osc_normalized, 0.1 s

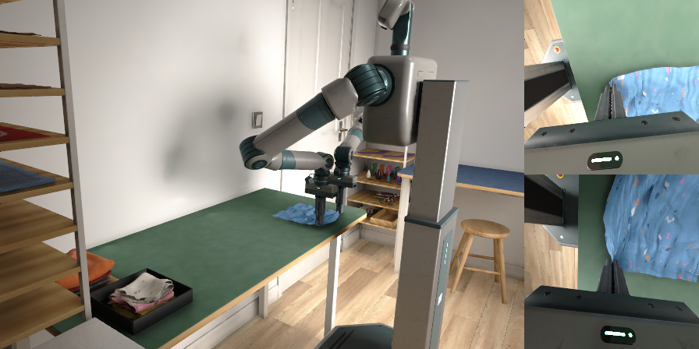R 316 -160 805, 0 1 -100, 100 1 0, 3. L 313 32 803, 0 0 -100, 100 1 0, 2. Base. Camera -464 1469 1396, 58 -78 -24, -80 -61 2

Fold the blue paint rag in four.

[0.040, -0.001, 0.040, 0.000, 0.000, 0.000, 0.93, 0.042, 0.001, 0.040, -0.004, 0.006, 0.000, 0.94, 0.000, 0.000, 0.000]
